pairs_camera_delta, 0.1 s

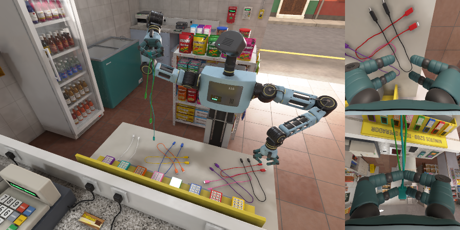R -107 -272 890, -10 98 -18, 99 9 -11, 0, tips 19 -4 108, 19 6 108, -19 13 106, -19 -13 106. L 530 276 1070, 0 80 61, 93 22 -28, 25, tips 19 21 109, 19 -20 109, -19 -20 109, -19 20 109. Base. Camera 1013, 0 -80 -61

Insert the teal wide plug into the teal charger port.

R: position x=+60 y=-10 z=+34 rotation rx=+0.0 ry=-12.0 rz=-9.8 thumb thumb_x=+0 thumb_y=+15 thumb_z=-14 index index_x=+0 index_y=-21 index_z=-25 middle middle_x=+0 middle_y=-21 middle_z=-20 ring ring_x=+0 ring_y=+20 ring_z=-19 | L: position x=+0 y=+0 z=+0 rotation rx=-0.1 ry=-0.1 rz=+0.1 grip=-1 index index_x=+0 index_y=+0 index_z=+0 middle middle_x=+0 middle_y=+0 middle_z=+0 ring ring_x=+0 ring_y=+0 ring_z=+0 | base forward=+0 left=+0 turn_left=+0.0
